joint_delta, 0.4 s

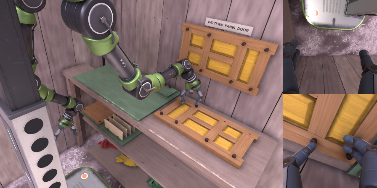R joints 1 28 67 -37 -73 -116, 674 -303 903, 3 -4 -100, -49 87 -5, 58, tips 0 -39 146, 12 37 146, -12 36 146. L joints 0 -20 68 0 -98 0, 109 221 618, -17 0 -98, -98 0 17, 126, tips 0 75 145, 12 -74 147, -12 -74 147. Torso joints 706. Base. Camera -258 -734 1574, 63 56 -54, 68 -73 5

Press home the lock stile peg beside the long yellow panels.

R472444644538417433479t500514500i500488500m500488501 L501498502500500499500 B500500500
